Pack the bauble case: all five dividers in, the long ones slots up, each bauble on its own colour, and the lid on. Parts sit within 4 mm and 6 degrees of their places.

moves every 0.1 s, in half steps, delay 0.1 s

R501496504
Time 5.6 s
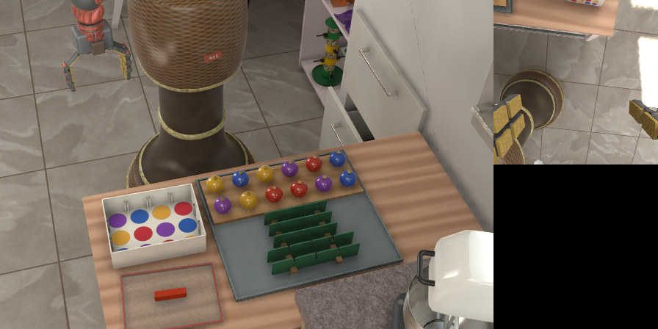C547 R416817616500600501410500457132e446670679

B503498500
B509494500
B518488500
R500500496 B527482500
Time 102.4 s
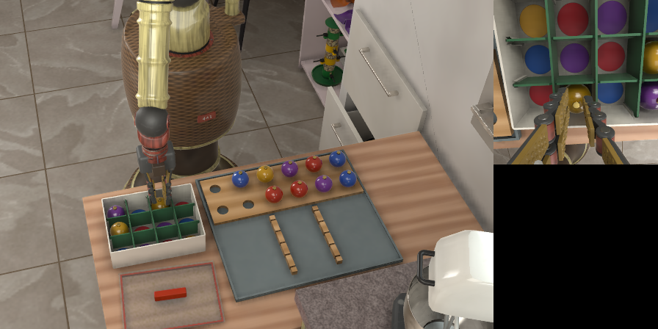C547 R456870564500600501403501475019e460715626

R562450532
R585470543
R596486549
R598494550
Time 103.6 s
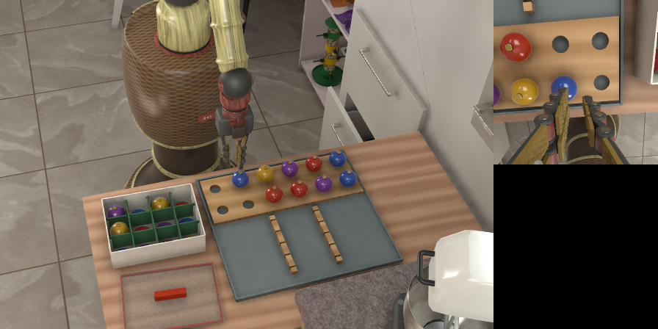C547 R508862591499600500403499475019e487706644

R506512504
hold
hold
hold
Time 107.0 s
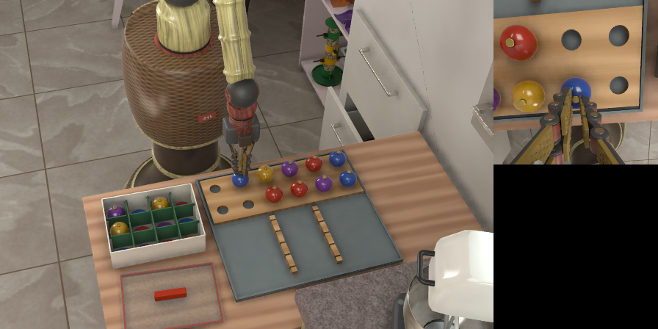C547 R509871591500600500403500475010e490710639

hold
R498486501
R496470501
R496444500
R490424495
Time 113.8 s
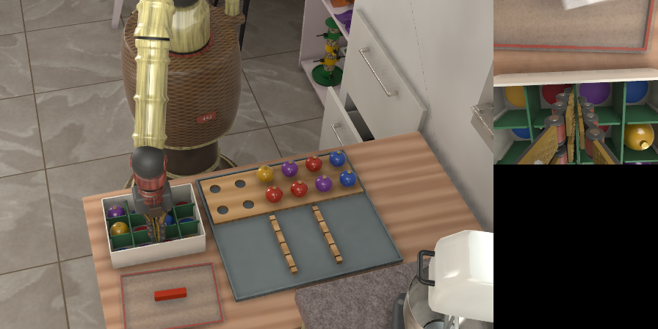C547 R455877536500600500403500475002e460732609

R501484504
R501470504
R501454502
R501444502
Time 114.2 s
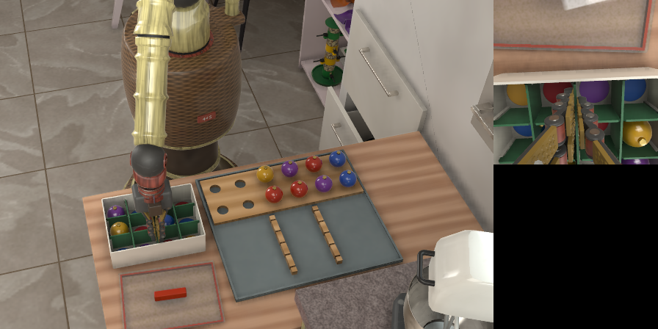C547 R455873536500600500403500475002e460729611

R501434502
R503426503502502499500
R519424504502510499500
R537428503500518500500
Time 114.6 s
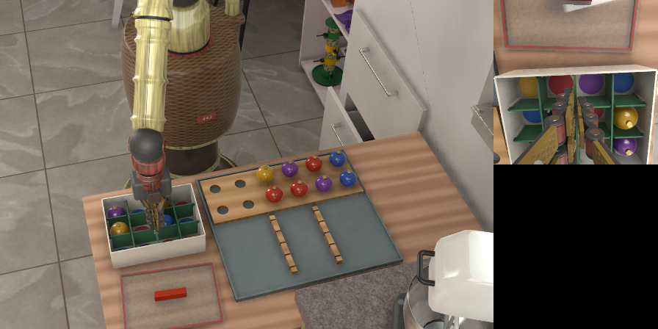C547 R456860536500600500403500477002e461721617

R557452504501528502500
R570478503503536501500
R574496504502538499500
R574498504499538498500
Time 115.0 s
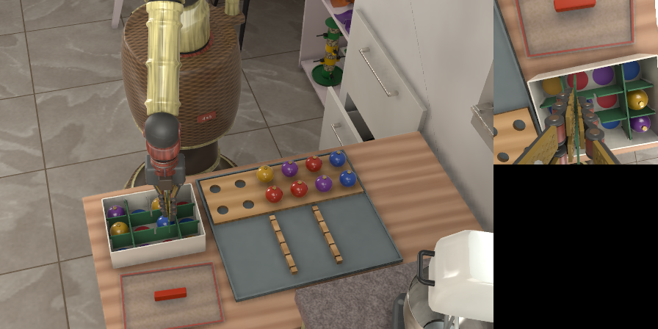C547 R468852536499600501400499498002e468718619

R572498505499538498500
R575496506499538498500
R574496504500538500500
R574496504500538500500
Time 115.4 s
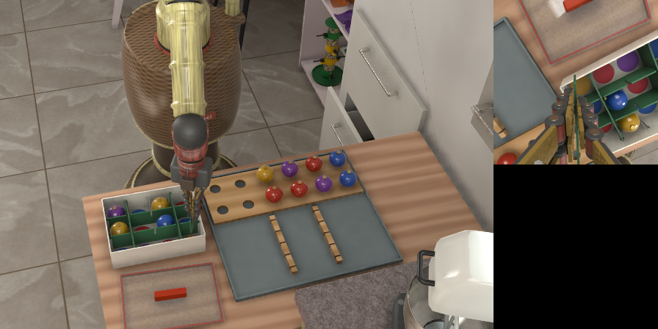C547 R484852536500600500403500526002e476719619

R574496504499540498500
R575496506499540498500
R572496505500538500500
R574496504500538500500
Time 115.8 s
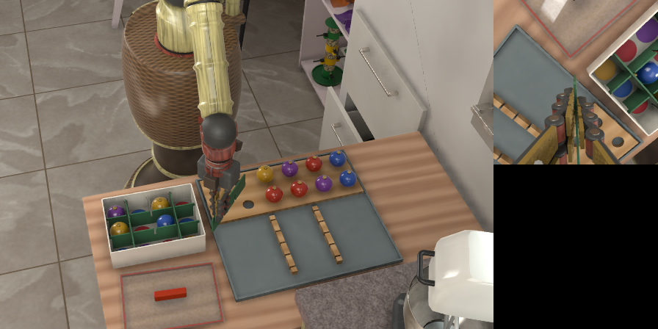C547 R497852537500600500413500550002e481719620

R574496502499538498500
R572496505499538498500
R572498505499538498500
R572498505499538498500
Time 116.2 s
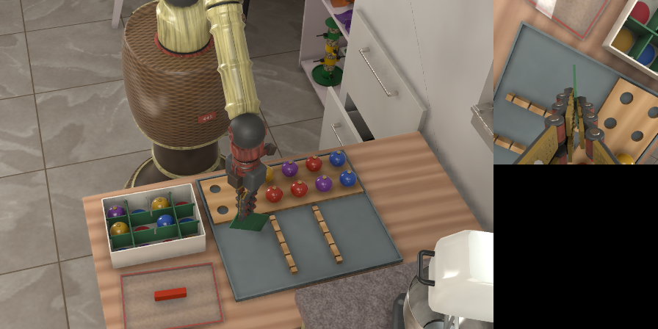C547 R515852537499600500433499574002e491722619

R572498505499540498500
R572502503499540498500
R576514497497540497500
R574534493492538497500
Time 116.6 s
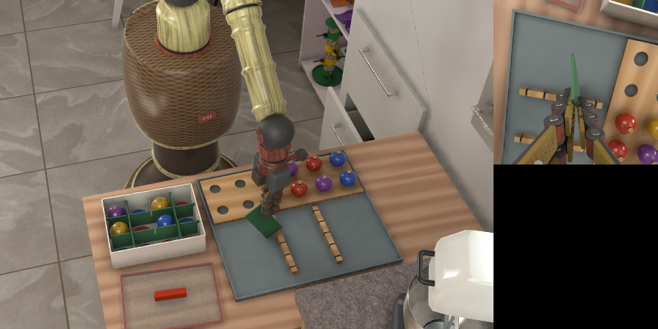C547 R528853539498600503453496588004e497725618

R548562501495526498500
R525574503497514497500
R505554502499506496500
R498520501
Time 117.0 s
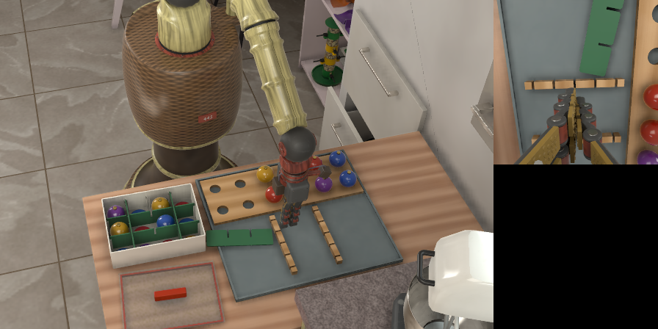C547 R540866538499600501472499596000e505735614

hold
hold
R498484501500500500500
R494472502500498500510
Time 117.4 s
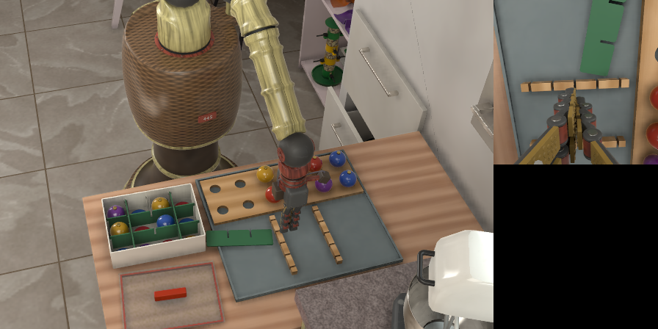C547 R540867538500600501472499596000e504734614

R476464505500488500500
R452466510500476500500
R438474511500466500500
R430486512500462500500
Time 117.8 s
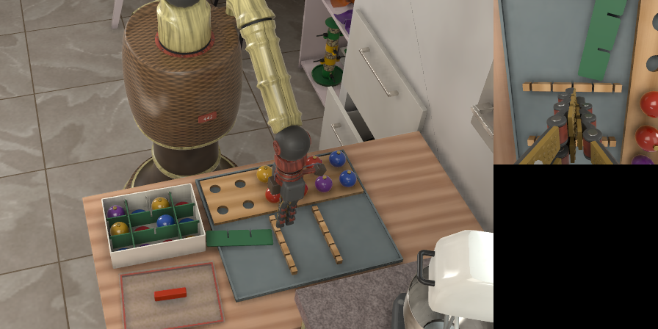C547 R534861539500600500461500592000e499728617

R428496513500462500500
R430496512500462500500
R430496514500462500500
R430496514500460500500
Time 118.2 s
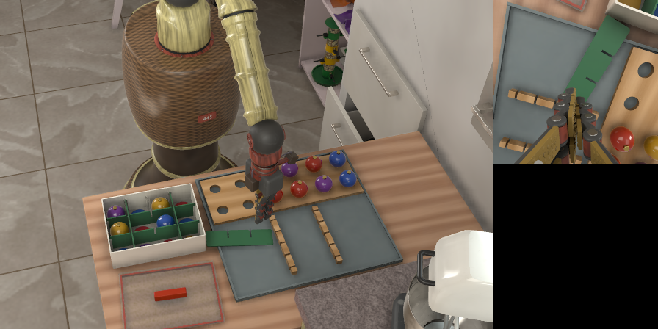C547 R521860541500600500439500580000e494725619

R428496514501460502500
R430498512501462502500
R430498514500462500500
R430498514500462500500
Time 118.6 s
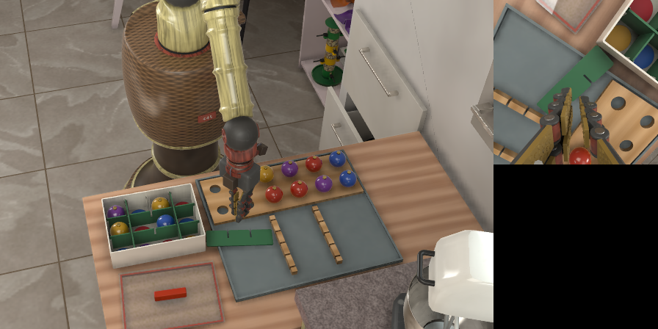C547 R506860543500600500419500559010e486721620

R430496514498460501500
R430496514499460503500
R428498514501462502500
R430496514500462500500
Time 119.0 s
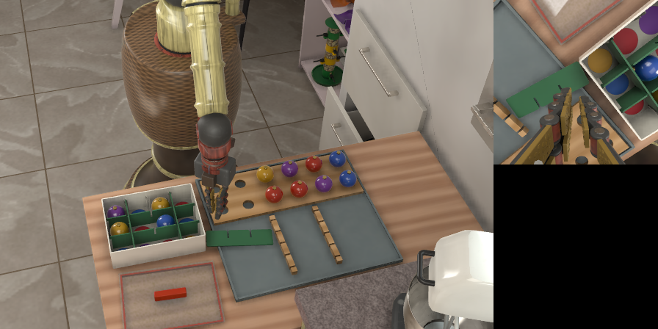C547 R492860546500600500406500534010e479718622

R430496514500462500500
R432496513501462502500
R432500513501460502500
R433504515500460500500
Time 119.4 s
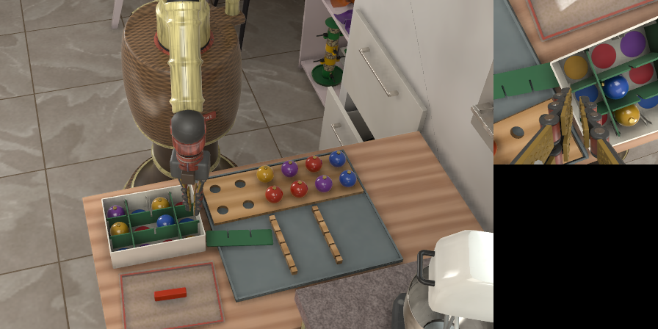C547 R477860548501600500400501507010e471717623

R435514514498464501500
R443522513499470503500
R465528509501480502500
R484524504501490502500
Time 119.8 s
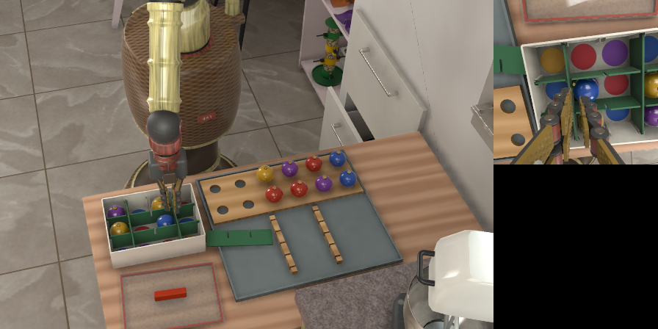C547 R462864551501600500402501478010e464718622

R496514501
R501502502498498501500
hold
hold
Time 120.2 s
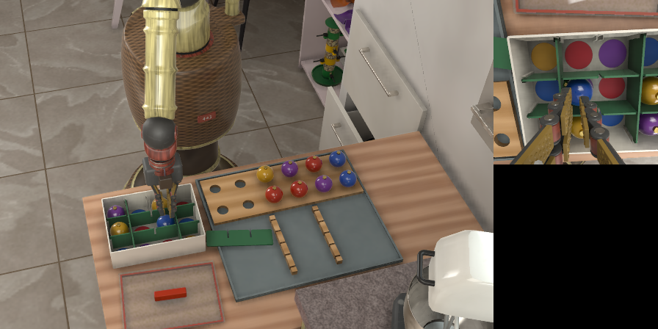C547 R461868551500600501403500475010e463720621

R501504502
R501512502
R501520504
R501520504
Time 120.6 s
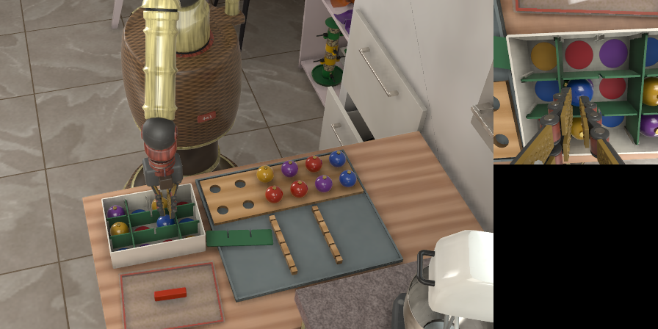C547 R461869551500600500403500475010e463721620

R501516504
R501508502
R496502500
R489500500
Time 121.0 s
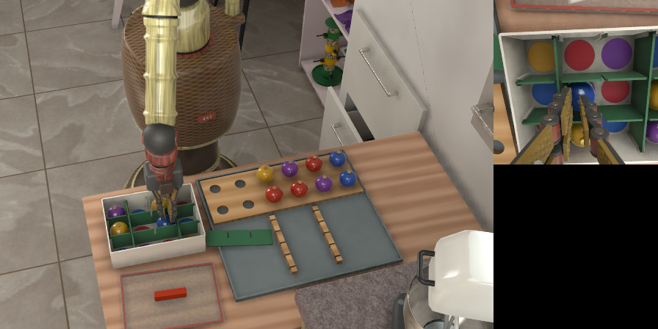C547 R461873551500600500403500475010e463723619

R485500499
R483500500
R483500500
R483498500
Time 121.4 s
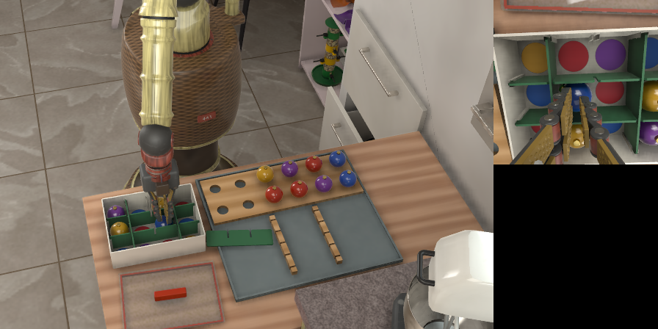C547 R458873550500600500403500475010e462723618

R482500498
R482500498
R483500500
R483500500
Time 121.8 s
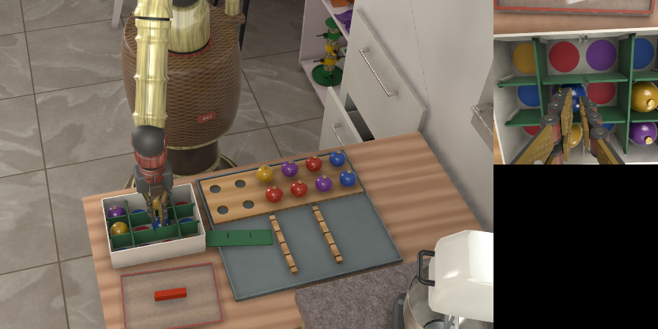C547 R454873549501600500403501475010e459724618

R483500500
R485500499
R492494501
R499488503501500502540
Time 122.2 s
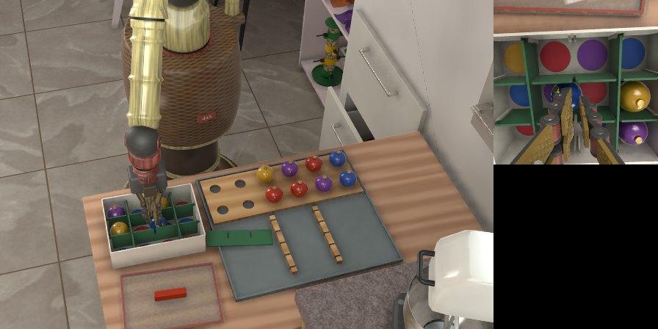C547 R451873549501600500403501475010e458724617

R506480504501500502540
R514476508500500500540
R518480508500500500540
R517486504500500500540
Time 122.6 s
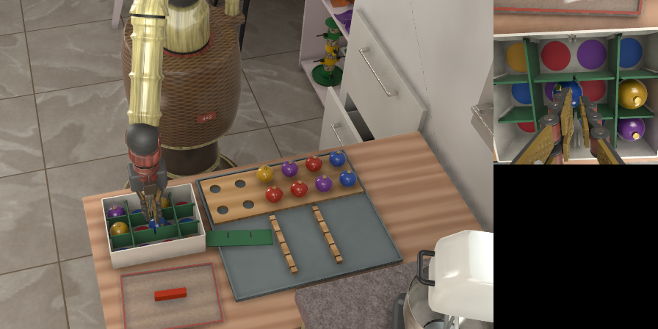C547 R453870549500600501403500475012e459722619

R510492503500500500540
hold
hold
hold
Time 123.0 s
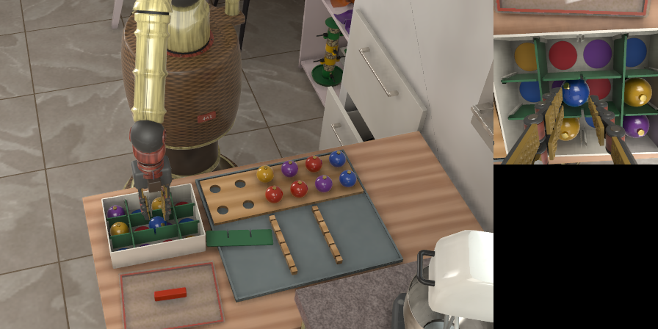C547 R454869549500600501403500475044e460721619

hold
hold
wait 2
R501508502
R500520500
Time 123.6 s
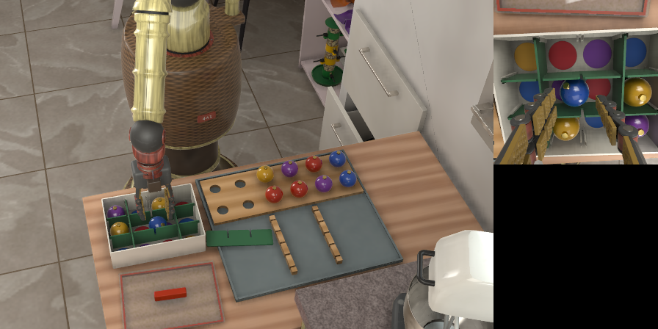C547 R454869549500600501403500475055e460722619

R498526501
R498524501
R501522504
R501520504
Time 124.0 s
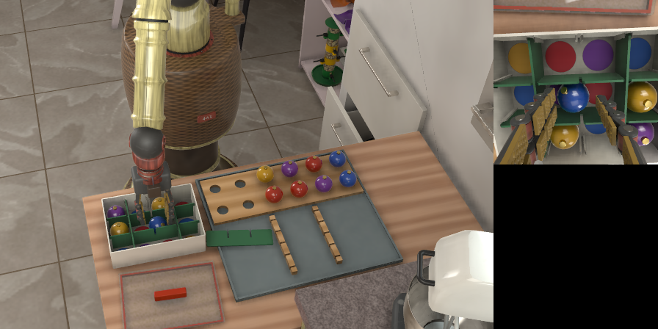C547 R454875549500600501403501475055e459726616

R501520504
R501518504
R501508502
hold
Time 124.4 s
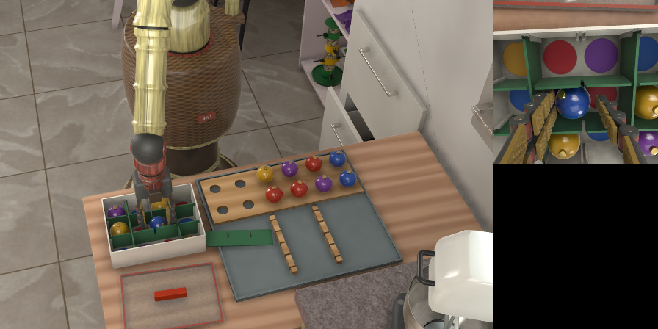C547 R455879549501600501403501475056e459728615

R496500501498502501489
hold
hold
hold
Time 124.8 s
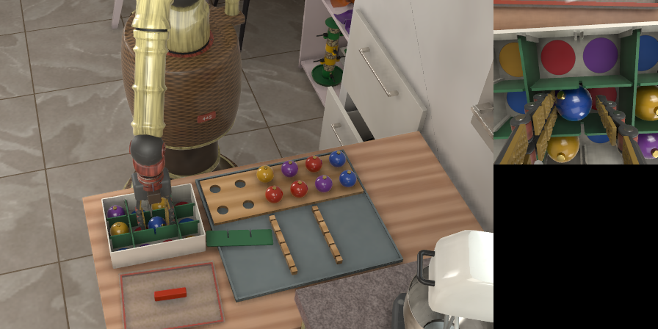C547 R454880549501600500403501476054e459728615

hold
hold
R501496502500500500495
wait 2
R501484502
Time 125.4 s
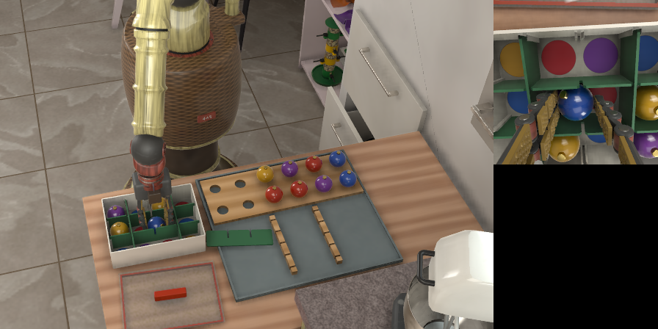C547 R454879549500600500403501476048e459728615

R501470502
R501452502
R501442504
R501434504
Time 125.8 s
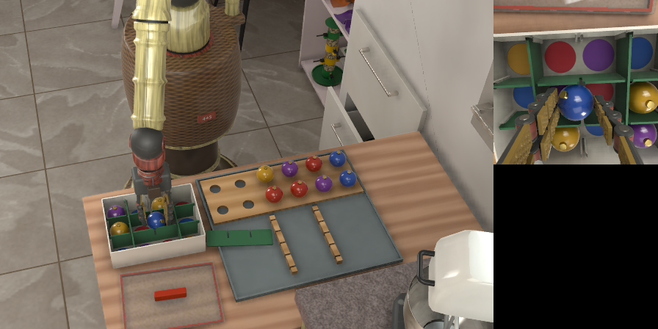C547 R454873549500600500403500476048e459725617

R504436505
R521448509496500495500
R539462517492500490500
R554478524488502485500
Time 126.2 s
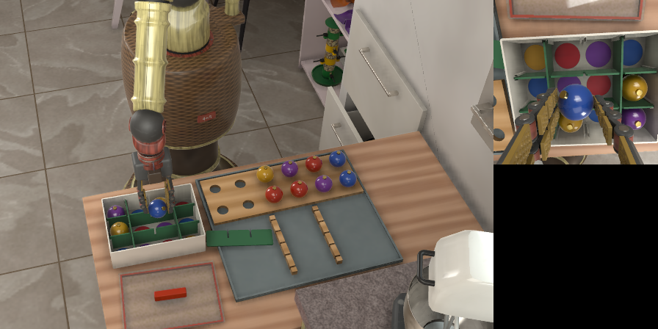C547 R458861551504600497403503476048e461715625

R562490528487502483500
R563498530487500482500
R562498528487500482500
R562496528487500482500
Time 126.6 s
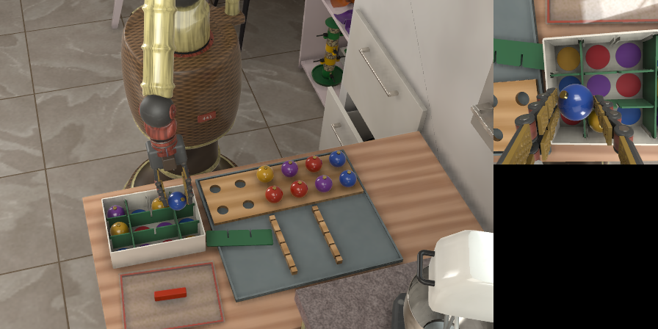C547 R469860556514598489403511476048e463712631

R562496528487500482500
R563496530485500482500
R562496528485500484500
R562498528485498484500
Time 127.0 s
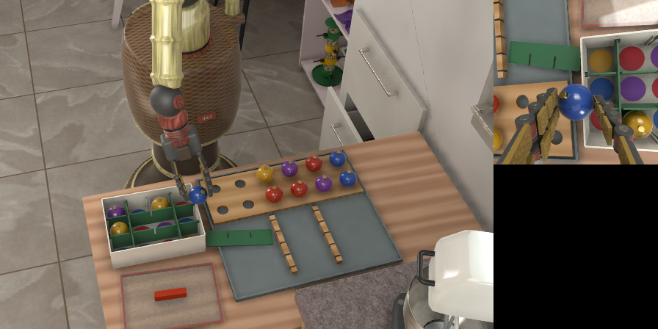C547 R482860561525594479405520475048e465710638

R562502528487498483500
R554516524488498485500
R541532519489498487500
R523548510
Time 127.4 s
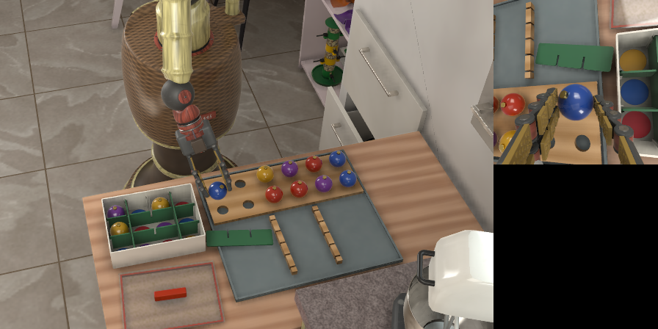C547 R495863566536588470408527471048e468716646

R508554505
R501546502
R499532503
R497514503
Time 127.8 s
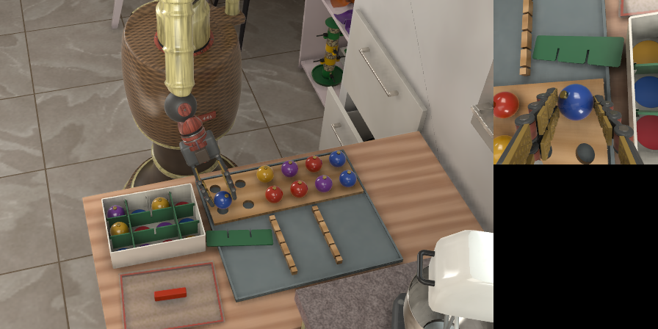C547 R496873567537588470409529471048e468724644

hold
hold
hold
R501504502
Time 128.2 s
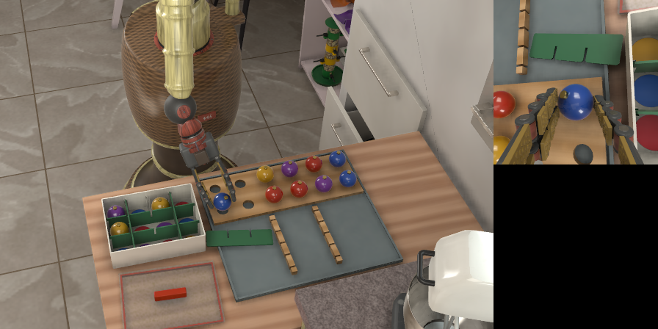C547 R496874567537588469409528471048e468725644

R501510502
R501514502
R501512502497500499510
R500508504500500500508
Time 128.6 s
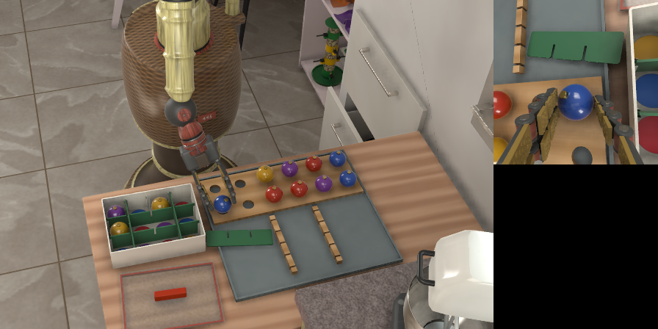C547 R496877567537588469409528471048e468727643

R499500503500500500500
hold
hold
hold
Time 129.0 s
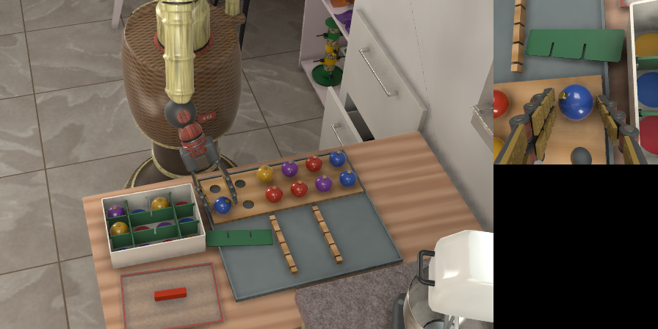C547 R496878567537588469409529471056e468728643

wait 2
R496484506
R491472510500500500511
R487456511500502500500
R488450513505506502500
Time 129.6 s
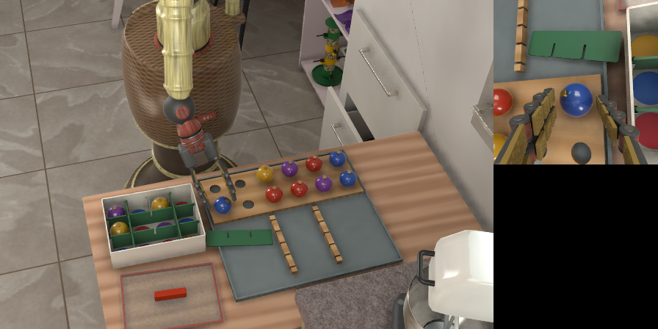C547 R495873568537588469409529471056e467724646

R493448509512514504500
R501458504519522506500
R509470495522530507500
R512482487520534507500
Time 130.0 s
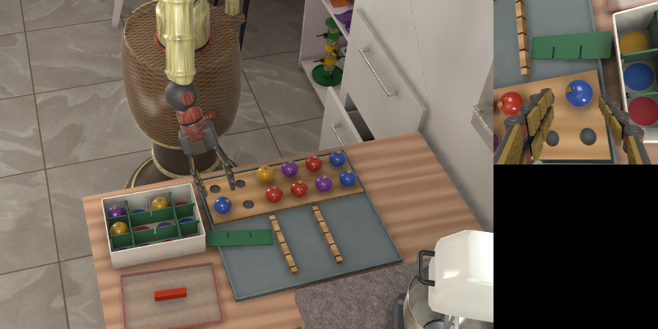C547 R494865569531591473405528485067e469715645

R513492484519534506500
R513496482517534504500
R510498481516536502500
R512498481518536502500
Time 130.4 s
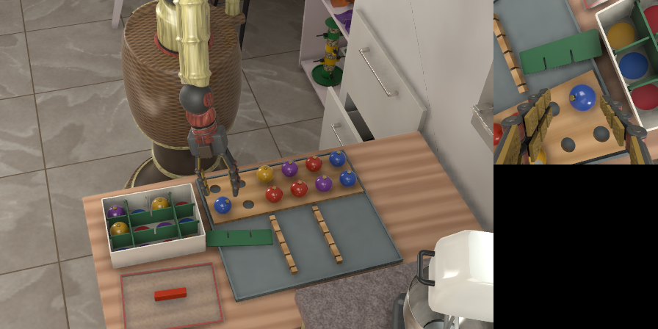C547 R497863565521596479404524513067e474708635

R510500481518536502500
R512500481516536502500
R513498482512538504500
R512496481511538506500
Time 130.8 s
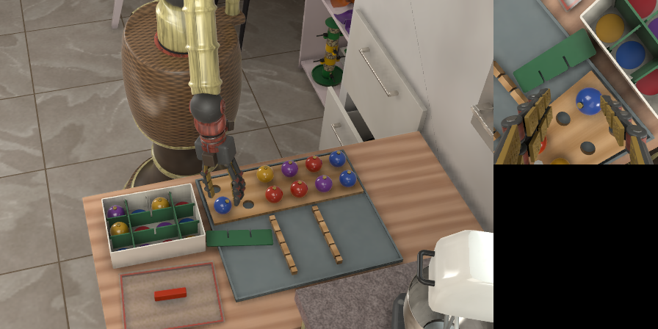C547 R499864560513598487412518543067e479709627

R512496481511538506500
R512498481511536506500
R510500481511536506500
R510498481511536506500
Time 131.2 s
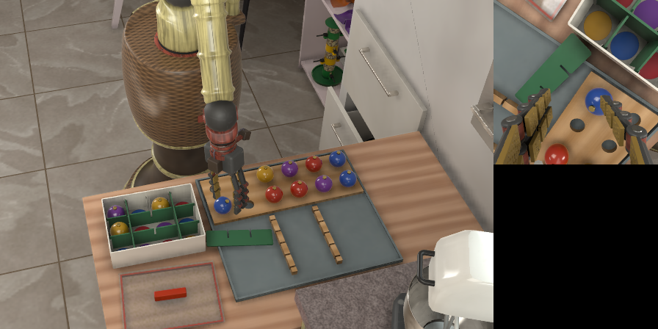C547 R502864556506599492424510564067e482711625

R510498481511538506500
R512498481508538505500
R514498480507538502500
R513498478504538500500
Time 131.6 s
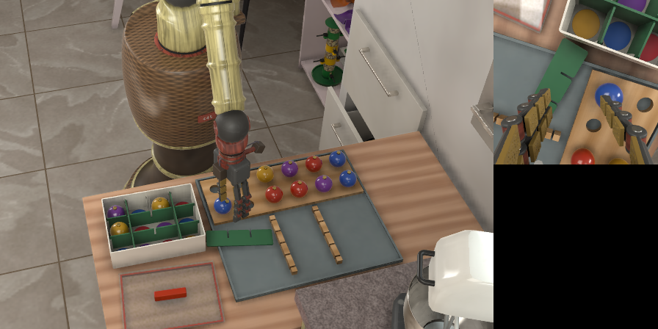C547 R504864551501600499446501584067e486716619

R511498479502538499500
R512498481500538500500
R513500478500538500500
R513504478500538500500
